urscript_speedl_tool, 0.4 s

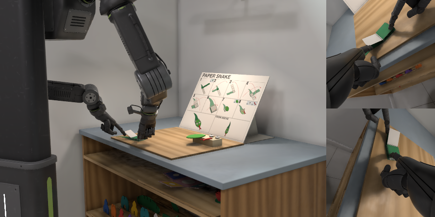R -76 365 1534, 4 98 -19, -22 19 96, 0, tips 22 70 73, 22 124 77, 5 34 54, -8 31 49, -20 31 46. L -231 360 1606, -10 99 -12, -68 -16 -72, 0, tips 22 -70 73, 22 -120 82, 4 -34 53, -8 -32 49, -20 -31 45. Base. Camera 381, 0 15 99, 100 1 0

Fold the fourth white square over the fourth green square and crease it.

speedl(in_tool([0.000, 0.000, 0.000, 0.00, 0.00, 0.00]), a=5) # right
rq_move(254) # right
set_thumb([0.000, 0.000, 0.000]) # right
set_index([0.000, 0.000, 0.000]) # right
set_middle([0.000, 0.000, 0.000]) # right
set_ring([0.000, 0.000, 0.000]) # right
set_little([0.000, 0.000, 0.000]) # right
speedl(in_tool([0.044, -0.019, -0.054, -0.20, -0.05, 0.23]), a=5) # left
rq_move(255) # left
set_thumb([0.000, 0.000, 0.000]) # left
set_index([0.000, 0.000, 0.000]) # left
set_middle([0.000, 0.000, 0.000]) # left
set_ring([0.000, 0.000, 0.000]) # left
set_little([0.000, 0.000, 0.000]) # left
set_base([0.000, 0.000, 0.000])
